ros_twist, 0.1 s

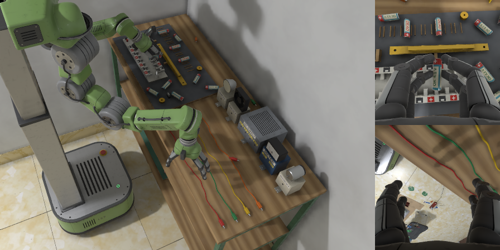R 331 -540 91, 0 -11 -99, 63 -77 9, 126, tips 18 -74 147, 18 74 147, -18 74 147, -18 -74 147. L 490 86 96, 60 -6 -80, -9 -100 0, 11, tips 18 14 147, 18 -13 146, -18 -15 147, -18 15 147. Base. Camera -49 -1109 1206, 33 52 -78, 88 -47 6

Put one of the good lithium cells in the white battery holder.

right_twist: {linear: {x: 0.000, y: 0.000, z: 0.000}, angular: {x: 0.00, y: 0.00, z: 0.00}}
right_gripper: {position: 0.126}
right_thumb: {thumb_x: 0.000, thumb_y: 0.000, thumb_z: 0.000}
right_index: {index_x: 0.000, index_y: 0.000, index_z: 0.000}
right_middle: {middle_x: 0.000, middle_y: 0.000, middle_z: 0.000}
right_ring: {ring_x: 0.000, ring_y: 0.000, ring_z: 0.000}
left_twist: {linear: {x: -0.067, y: 0.150, z: -0.055}, angular: {x: -0.02, y: 0.08, z: 0.22}}
left_gripper: {position: 0.011}
left_thumb: {thumb_x: 0.000, thumb_y: 0.000, thumb_z: 0.000}
left_index: {index_x: 0.000, index_y: 0.000, index_z: 0.000}
left_middle: {middle_x: 0.000, middle_y: 0.000, middle_z: 0.000}
left_ring: {ring_x: 0.000, ring_y: 0.000, ring_z: 0.000}
cmd_vel: {linear: {x: 0.000, y: 0.000}, angular: {z: 0.00}}
